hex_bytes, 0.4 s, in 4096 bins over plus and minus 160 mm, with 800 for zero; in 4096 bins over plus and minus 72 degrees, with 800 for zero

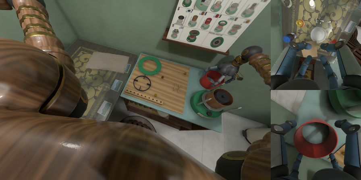R 728 697 452, 0 100 0, -84 0 54, 172, tips 0 -96 179, 96 0 179, 0 96 179, -95 0 179. L -696 347 170, 0 100 0, 76 0 65, 50, tips 0 35 179, 35 0 178, 0 -35 178, -34 0 178. Base. Camera 1557, 0 91 42, 100 0 0

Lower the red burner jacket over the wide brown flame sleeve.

7FD8038078008008002B080084E8007D58008018007C8801838800801800800800800800800BDD800800800800800800800800800800800800800800800
